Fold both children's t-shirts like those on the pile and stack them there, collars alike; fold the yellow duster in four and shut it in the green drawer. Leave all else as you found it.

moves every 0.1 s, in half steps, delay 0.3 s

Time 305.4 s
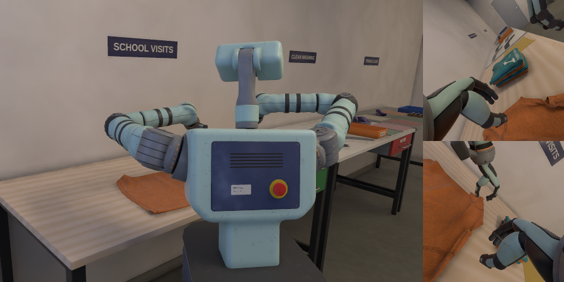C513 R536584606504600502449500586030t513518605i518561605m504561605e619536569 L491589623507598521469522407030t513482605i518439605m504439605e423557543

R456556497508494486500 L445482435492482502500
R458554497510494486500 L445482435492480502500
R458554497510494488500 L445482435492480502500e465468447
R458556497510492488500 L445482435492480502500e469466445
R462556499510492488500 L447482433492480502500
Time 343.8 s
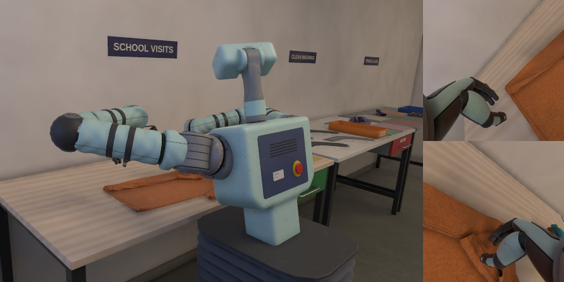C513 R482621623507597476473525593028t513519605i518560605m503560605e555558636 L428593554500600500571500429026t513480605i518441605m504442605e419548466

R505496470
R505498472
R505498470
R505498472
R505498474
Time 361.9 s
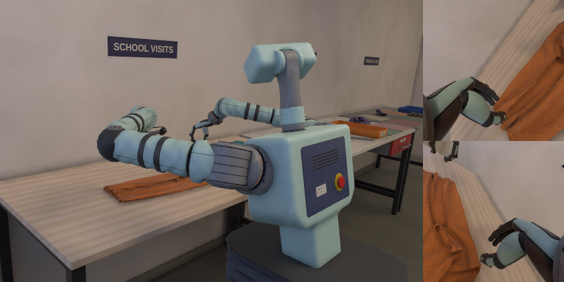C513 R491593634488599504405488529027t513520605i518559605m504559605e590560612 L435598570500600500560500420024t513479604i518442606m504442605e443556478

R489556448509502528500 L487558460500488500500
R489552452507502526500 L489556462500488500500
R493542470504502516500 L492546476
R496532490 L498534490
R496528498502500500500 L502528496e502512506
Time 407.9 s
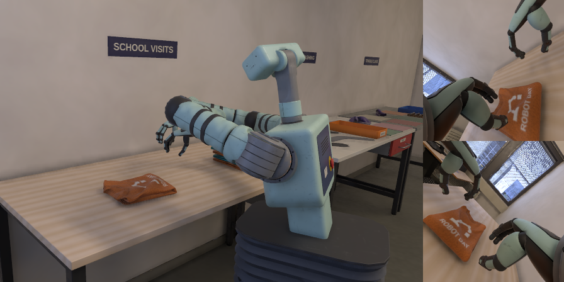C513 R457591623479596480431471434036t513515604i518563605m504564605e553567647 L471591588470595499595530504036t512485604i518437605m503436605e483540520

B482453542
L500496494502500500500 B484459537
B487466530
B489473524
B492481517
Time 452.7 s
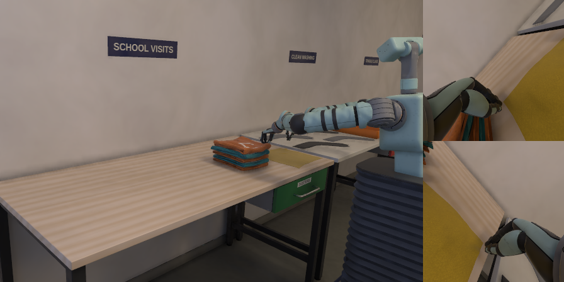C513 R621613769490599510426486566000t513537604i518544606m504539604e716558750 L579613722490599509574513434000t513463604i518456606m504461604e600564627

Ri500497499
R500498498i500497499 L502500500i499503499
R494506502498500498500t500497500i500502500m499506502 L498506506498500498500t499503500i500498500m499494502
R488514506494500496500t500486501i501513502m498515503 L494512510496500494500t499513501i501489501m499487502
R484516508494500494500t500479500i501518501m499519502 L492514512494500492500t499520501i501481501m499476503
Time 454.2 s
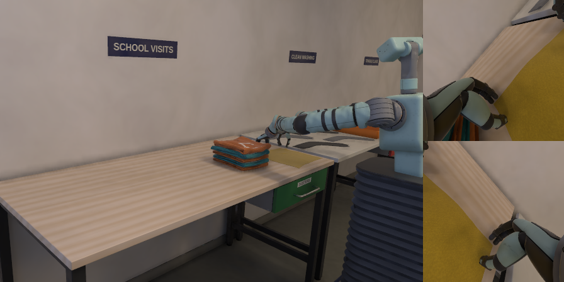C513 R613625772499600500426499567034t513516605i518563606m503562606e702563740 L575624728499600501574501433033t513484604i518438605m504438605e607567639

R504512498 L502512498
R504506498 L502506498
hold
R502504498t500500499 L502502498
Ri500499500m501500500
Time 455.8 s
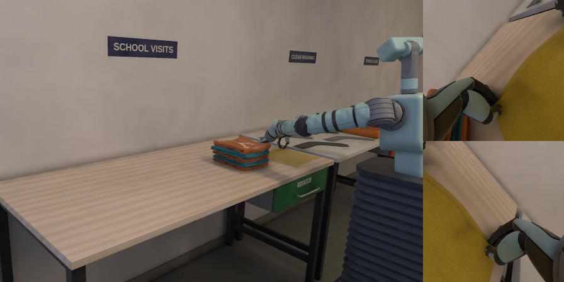C513 R614629772499600500426499567005t514535601i517550603m504554603e702565739 L576629727499600501574501433005t514465601i517450603m504446603e608569640

Ri500495499 L504498496
Rt501506498i500494498m500496499 Lt500495498i500505499m500504499
Rt500505499i500495499m500497500 Lt500496499i500504499m500503499
Rt500502499i500497499m500498500 Lt500499500i500502500m500501500
Rt500501500m500499500 Lt499502501i500501500
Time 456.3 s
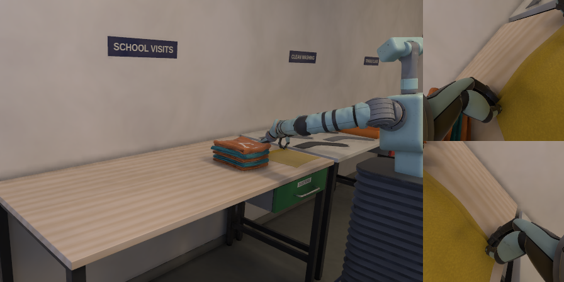C513 R614628771499600500425499567002t514536601i518549604m504551604e703565740 L577628727499600501574501433001t514464602i517452603m504450604e607568639

Ri500498500 Lm500499501
Rt501506498i500494498m500497499 Lt500496499i500504499m500501500
Rt501508497i499493498 Lt501491497i500507498m500503499
hold
Lt501491497i499507498
Rm500497499 Lm500502500
hold
Rt501508497 Lt501490496i500508497m500502500
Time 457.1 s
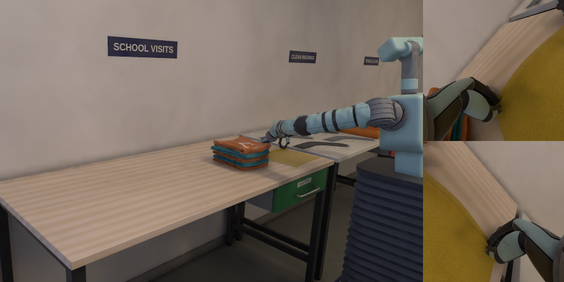C513 R614628771499600500425499567001t513535602i517548604m504549604e703565740 L577628727499600501574501433000t514465602i518453604m504453603e607568639

Lm500502499
Ri500493497
Lm500502499
Ri500493498
R504496498502502500500 L502494498
R506490498504502502500e502490506 L502488498502500502500
R506486498t501509497e506488508 L502484498502500504500
R506480498502500502500 L504482496502500504500
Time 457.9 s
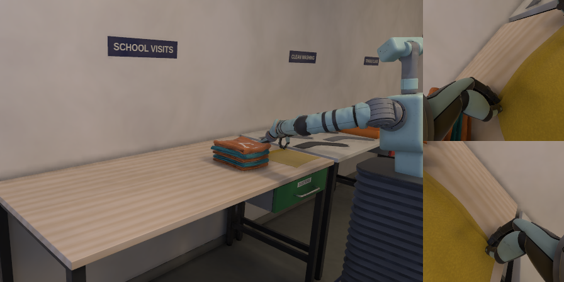C513 R615628771499600501426498567000t513535602i517548604m504549604e703565740 L577628727499600501574501433000t514465603i518454604m503455603e607568638

R506476496504500502500i500493497m500497499 L506476494504500504500
R508472492504500504500 L508472492
R508472492502500504500m500496499 L508472492504500502500
R508472492502500504500t501509496 L508472492504500504500
R506482494 L504482494
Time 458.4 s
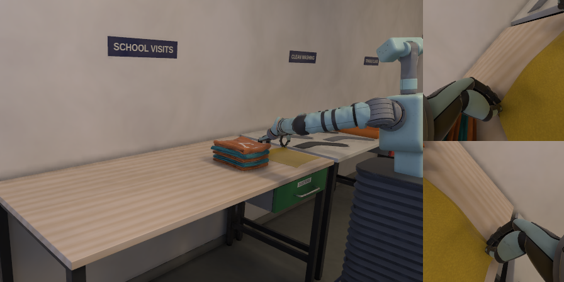C513 R615623771496600504426494567000t513536602i517548604m504549604e707562744 L577623726496600503574505433000t514464603i518454604m503455603e604566635

hold
hold
hold
R502496498
hold
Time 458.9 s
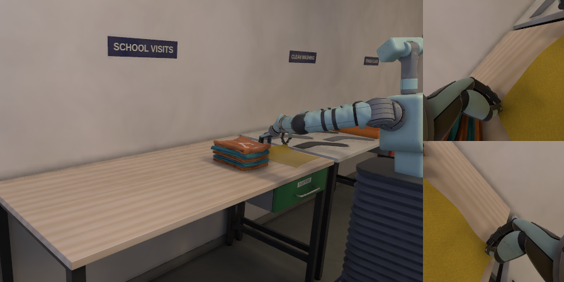C513 R616620770494600505426492567000t513535602i518547604m504549604e709560746 L578620725494600505574508433000t514464603i518454604m503455603e603565633

R506488496502500502500 L504490494502500502500
R512474490504500504500 L510474488504500504500
R516464484506498506500 L516464484506500506500
R516460482506498506500 L518462484508500506500
R518462482506500506500 L520462482506500506500
R522468480506500506500 L522468480506500506500
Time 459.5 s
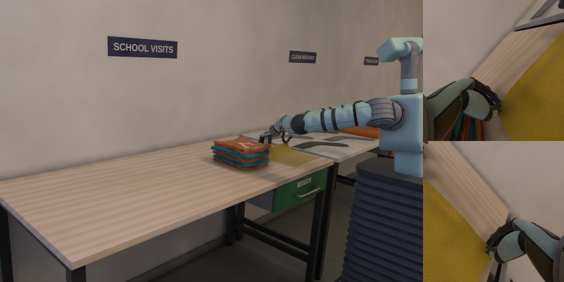C513 R617617769492599507426489567000t513535602i518547604m504549604e713559748 L579617724492599507574511434000t514464603i518454604m503455603e601564630

R526472477506500506500 L526472479506500506500
R526474477506500506500 L526472477506500506500
R528476477506500506500 L527476475506500506500e490494480
R529482473506500508500e526494511 L531482473506500508500
R531486471506500508500 L531486473506500508500
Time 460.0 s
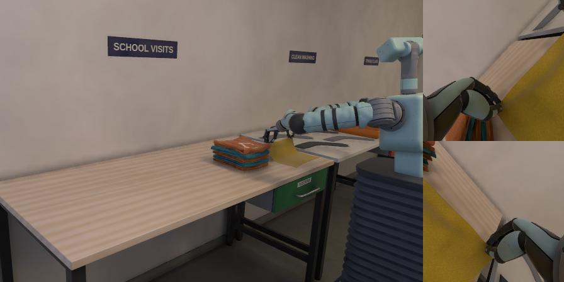C513 R623608764486598514427480566000t513535602i518548604m504549604e721556753 L585608719485598514573520435000t514464603i518454604m503455603e597563623

R533488473506500506500 L531488473506500506500
R533492473506500506500 L533492473506500506500
R533500471506500506500 L533500471506500508500
R533506471506500506500 L533506469506500506500
R533506471506500506500 L535508471506500506500
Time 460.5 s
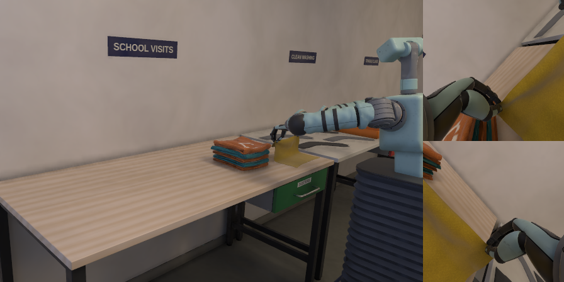C513 R630604758479596519429472564000t513535602i518548604m504549604e728556755 L592604713479596519572528436000t514464603i518454604m503455603e596564617

R533510471506500506500 L533512473504500506500e504516488
R531518473506500506500 L531518473504500506500e504518488
R529524475506500506500 L529522475506500506500e508526488
R529526475506500506500 L529526475506500506500e510530488
R527526475506500506500 L526526477506500506500e510528488
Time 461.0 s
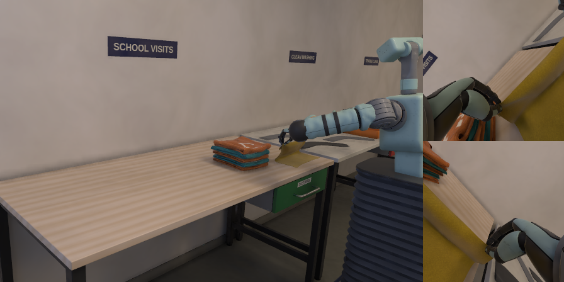C513 R640606749472593525431462562000t513536602i518548604m504549605e736562755 L601606705472593525569537438000t514464603i518454604m503455603e596570611

R522528478506500506500 L524528478506500506500e510528490
R520528482506500506500 L520530480506500506500
R518530482506500506500 L518530482504500506500
R516530484506500504500 L516528484504500506500
R514528488504500504500e504520492 L514528488506500506500
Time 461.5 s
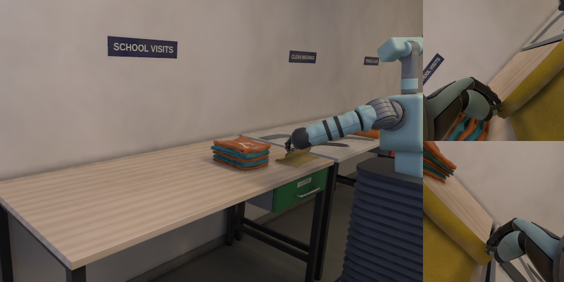C513 R646614744467590530433456560000t513536602i518548604m504549605e739568754 L608614699468590530567544440000t514464603i518454604m503455603e599576608

R512528488504500506500e502518492 L512530490504500504500t501490496
R510528488506500504500 L510528490504500504500
R508524492504500502500 L508522490504500504500
R504510496 L506510496
hold
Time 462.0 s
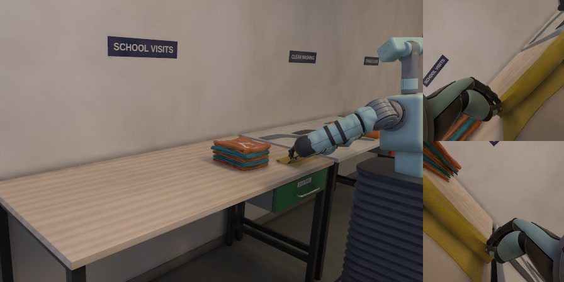C513 R650623740462586534436449558000t513536602i518548604m504549605e742577751 L612623695462586534564551442000t514464603i518454604m503455603e602585605

R502498498 L500498498
hold
R498492502 L498490500
R492478506498500498500 L492476506496500498500e490482510
R490466508496500498500 L488466510496500496500e486472514
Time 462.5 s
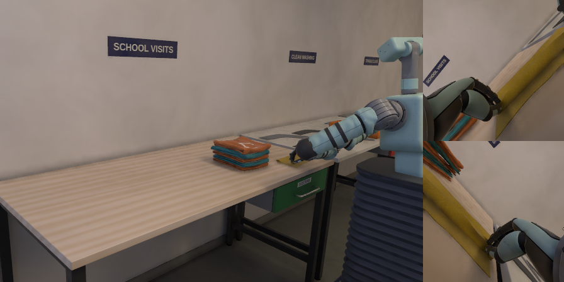C513 R651626739462585535436448557000t513536602i518548604m504549604e742578750 L613626695461585535563552443000t514464603i518454604m503455603e603586605

R488464510494500496500 L486464512496500496500
R486464512494500496500 L484464514494500494500
R482466516496500496500 L480466516494500494500
R478468520496500494500e482464512 L478466520496498494500
R476466522494500494500 L478468520494498494500
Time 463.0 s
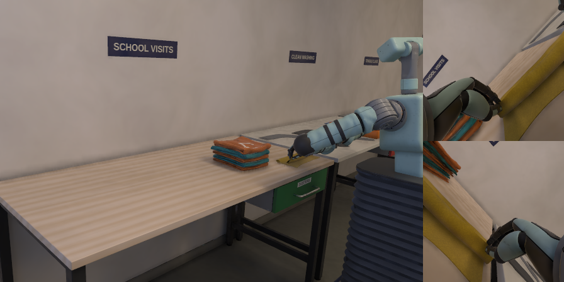C513 R648619741464588532435452559000t513536602i518548604m504549604e741573752 L610619697464588532565548441000t514464603i518454604m503455603e600580607

R476466520494500494500 L476468520494500494500
R478466520494500494500 L476466520496500494500
R478472520494500494500 L478470520494500494500e490466516
R478480522496500494500 L478478522494500496500e492470518
R476484522496500496500 L476484522496500496500e496478516
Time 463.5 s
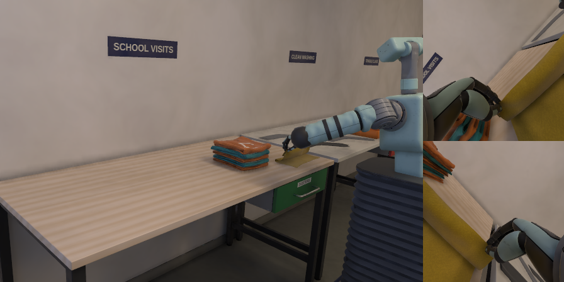C513 R642611747469591527433458561000t513536602i518548604m504549604e736564755 L603611703470591527568541439000t514464603i518454604m503455603e597573611

R476484522496500496500 L476486522498500496500
R486492512 L486492512
R504506494502500502500 L504506496502502502500
R518516484506500506500 L518516482504500506500
R522518480506500508500 L522518478506500506500
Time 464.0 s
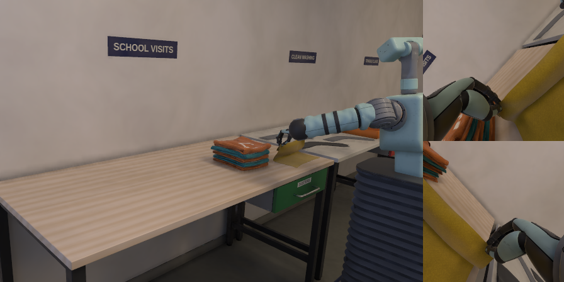C513 R635607753474594523431465563000t513536602i518548604m504549604e732560755 L596607709473594523570535438000t514464603i518454604m503455603e596567615

R522520480506500506500 L522520480506500506500
R520520480506500506500e510518496 L522520480506500506500
R520522480506500506500 L520522480506500506500
R522526478506500506500 L520526480506500506500
R522528480506500508500 L522528480506500506500e508526492
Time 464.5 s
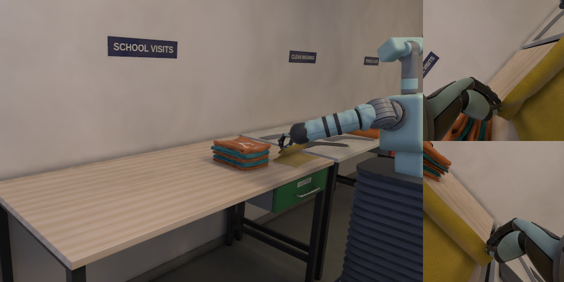C513 R639612749469591528433458561000t513536602i518548604m504549604e735566754 L601612705469591527568541439000t514464603i518454604m503455603e598573611

R522528480506500508500 L524528480506500508500e510524492
R520526482506500506500 L520528482506500506500e512524492
R514524486504500504500 L514524486504500504500e510520494
R512524488504500502500 L510522488504500504500e508518496
R510520490504500502500 L510522490e508516498
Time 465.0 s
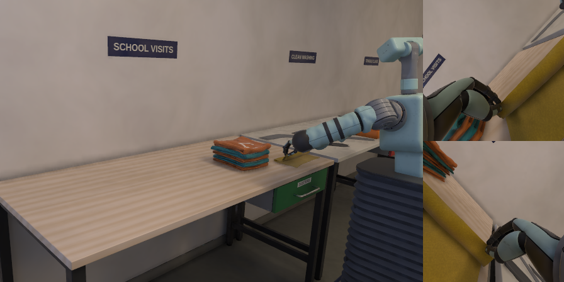C513 R644619745463587532435451559000t513536602i518548604m504549604e739573752 L606619700464588532565548441000t514464603i518454604m503455603e600579608

R508516492 L510516492502500502500e506512500
Le504504500
R502500498 L502500498
hold
Lm500502500
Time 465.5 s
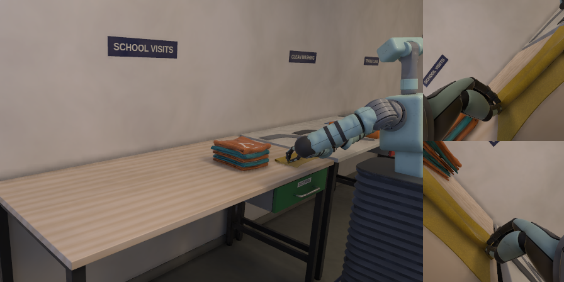C513 R647626742461585535437448557000t513536602i518548604m504549604e741578750 L609626698461585535564552443000t514464603i518454604m503455603e602584607

hold
hold
R500496500 L498498498t501490496i499508497
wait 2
Lt501489496
hold
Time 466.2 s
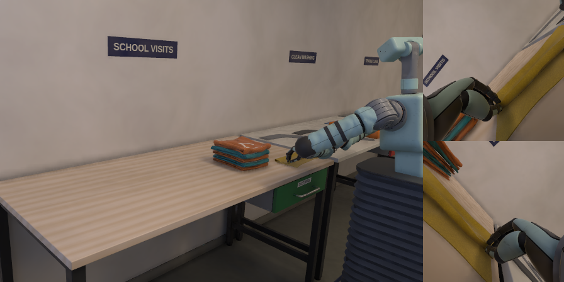C513 R647626742461585535437448557000t513536602i518548604m504549604e741578750 L609626698461585535563552443000t514464603i518454604m503456604e602584607

Rt501509497
R500496498t500504498i500495498m500499499 L502496500t500495498i499505498m500499500
R502494498498500500500t500494501i500503500m500504500 L502496500498500498500t499506500i499497500m500492501
R502494498498500498500t499487502i500509501m500508501 L502496498t499514502i499490501m500488502
R502494498t499485503i500510502m500509501 L502494498498500498500t499515502i500489501m500488501
R502494498498500498500i500507501m500506501 L502494498498500498500
R502494498498500496500t500495501 L502494498498500498500i500497500m500497500
R502494498498500498500 L502494498498500498500
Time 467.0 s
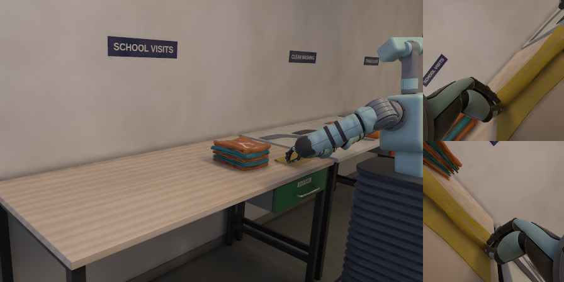C513 R647626742462586534436449558012t513529603i518553605m504554605e741577750 L609626698462586534564551442011t513471604i518448605m503447605e602584607

R500494498496500498500 L500494498496500496500
R496488502490500490500 L496488502490500490500
R492482508484500482500 L492482506484500482500
R490480508480500478500e478456516 L488478510480500478500
R490478508480500476500 L488478510480500478500e484460520
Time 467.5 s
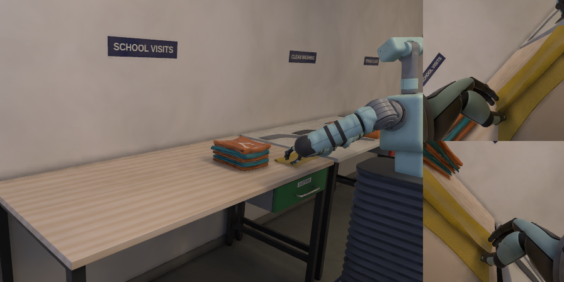C513 R647625742465588531434453559024t512521605i518557605m504558606e740575751 L609625698465589531566546441024t512479605i518443605m503442605e601582607

R488476510480500478500 L490478510480500478500
R490476510480500480500 L492478508480500480500
R494484504486500486500 L494484504488500486500
hold
hold
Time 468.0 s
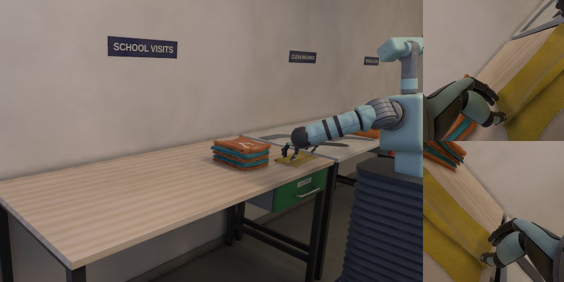C513 R645620744484598514427479565024t512521605i518558605m504558606e734564755 L606621700485598514573520435024t512479605i518443605m503442605e597573612

hold
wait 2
R502498498 L504498498
hold
L502496498
hold
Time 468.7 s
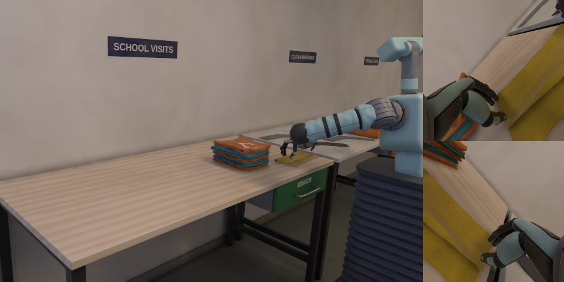C513 R644619745489599510427485566024t512521605i518558605m504558606e733562755 L606619700489599510574515434024t512479605i518443605m503442605e597572612

hold
R494500500492500490500 L500500506490500490500
R486502502482500480500 L498502516480500480500
R482502504478500476500 L498502520478500478500
R482502502478498476500 L498502518478500476500
R484502502478498478500 L498502518478500476500
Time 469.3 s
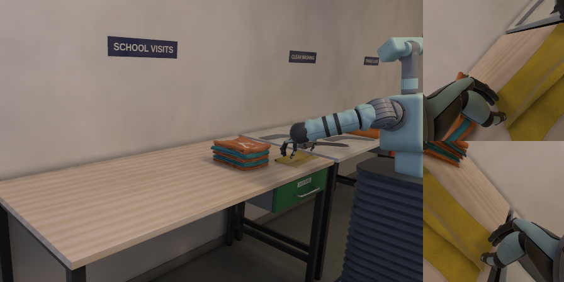C513 R643620745496600503426495567024t512521605i518558605m504558606e730561754 L606620702497600503574504433024t512479605i518443605m503442605e597570615

R484500502478500478500 L498502518478500478500
R484502502478500476500 L500502516478500478500
R484502502480500478500 L500502516480500478500
R492504500488500488500 L500504508488500486500
R500506496 L502506500
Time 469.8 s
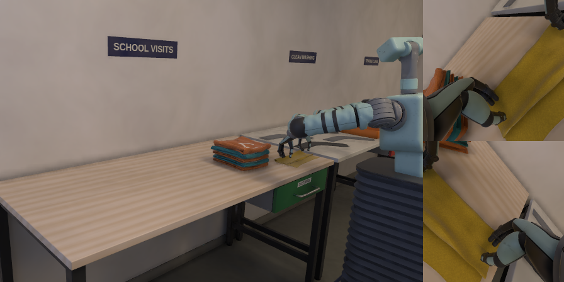C513 R639622745517597484427523565024t512521605i518558605m504558606e722558752 L606622706517597483572476435024t512479605i518443605m503442605e599567623

R506508494 L504506496
R506508496 L504508494
R504508498 L504510496
R504508496 L504508496
R508504490 L508504492
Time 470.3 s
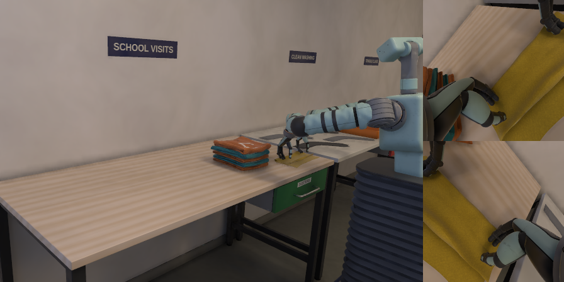C513 R638624744525594477430534562024t512521605i518558605m504558606e716559750 L606624707526594476570465437024t512479605i518443605m503442605e601567629

R514500486 L512500486
R516496484 L516496484
R516496484 L518496484
R516498486e504494504 L516496484
R516496486 L514496484
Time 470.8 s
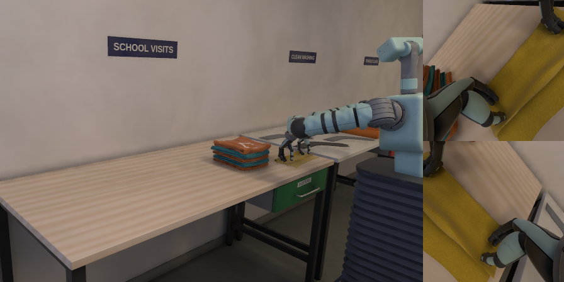C513 R640626742525594477430534562024t512521605i518558605m504558606e718560751 L609626705525594477570466437024t512479605i518443605m503442605e601568627

R516496486 L514498486
R514496486 L516498486
R514496486 L516496486
R516496486 L514496486
R516496486 L514496486
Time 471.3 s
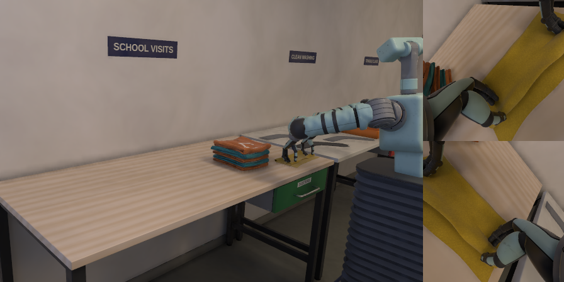C513 R644626739525594477430534563024t512521605i518558605m504558606e721558752 L613626701525594477570466437024t512479605i518443605m503442605e600569624

R514498486 L516496486
R514498486 L514496486
R514496486 L514496486
hold
hold
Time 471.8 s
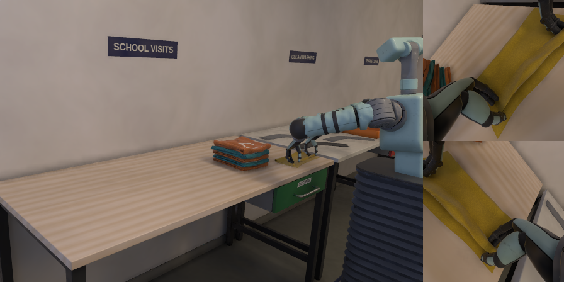C513 R648626735525594477430534562024t512521605i518558605m504558606e724558753 L617626698525594477570466437024t512479605i518443605m503442605e599569622

hold
R510498492 L508498492
R518498484 L516498484
R520496482500500498500 L520498480
R518496480 L520498480
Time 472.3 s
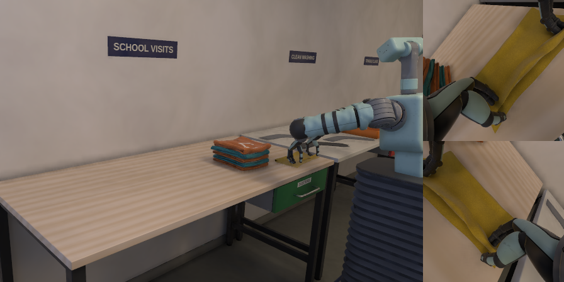C513 R650626734525594477430534562024t512521605i518558605m504558606e725558754 L618626697525594477570465437024t512479605i518443605m503442605e599569621

R518498482 L518498482
R518498484 L518498482502500500500
R518498482 L518498482
R518498482 L518498482
R518498482 L518498482
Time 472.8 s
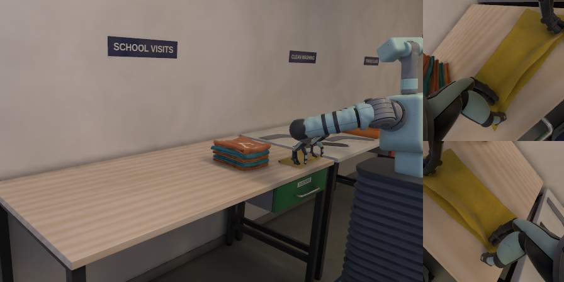C513 R655626730526594477430534562024t512521605i518558605m504558606e726557754 L623626692525594477570466437024t512479605i518442605m503442605e598569619

R518498482 L518498482
R518498482 L518498482
R518494484500502500500 L516492484
R512472498506500508500 L504470490506502506500
R504446512514496516500 L490448498514504514500
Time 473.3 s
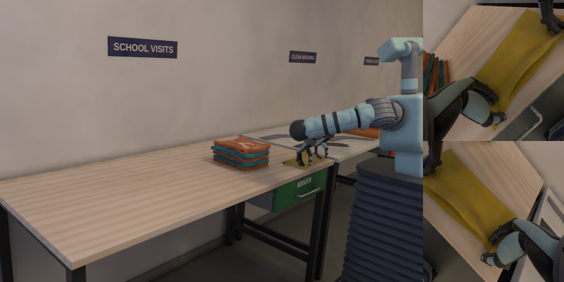C513 R660626725526594477430534562024t512521605i518557605m504558606e729557755 L628626687525594478570466437024t512479605i518443605m503442605e597569617

R502436516518496518500 L484438500518504518500
R502436516518496518500 L482434500518504520500
R500436516516496518500 L484436500518504518500
R500440516516496518500 L486442500516504516500
R502464510 L492464498510502510500
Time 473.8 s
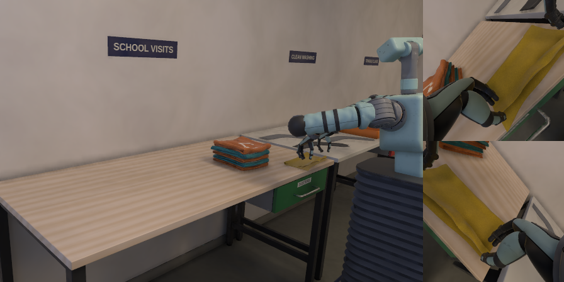C513 R661613728513599489425517564024t512521605i518558605m504558606e735550757 L625613687512599489571484432024t512479605i518443605m503442605e594562613

R502488502502498502500 L498486498
hold
hold
R494524504494496492500 L482484486502512502500
R488548508488490484500 L465468473504522504500
